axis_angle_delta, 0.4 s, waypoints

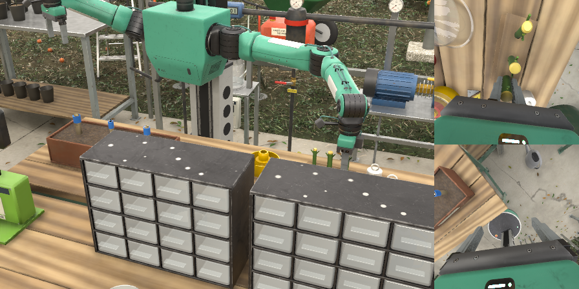R 507 -273 358, -1 0 -100, -26 -96 1, 110. L 398 869 83, 0 -1 -100, -98 -18 0, 20. Base. Camera 1763 1314 909, -73 -50 -47, -55 83 -2

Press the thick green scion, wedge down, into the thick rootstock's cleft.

right position: 0.0 -0.1 0.0; rotation: 0.23 -0.07 0.97 0.5
left position: 0.0 0.0 6.0; rotation: 0.49 0.13 0.87 0.6; gripper: 1.8
base: -0.1 0.0 0.0
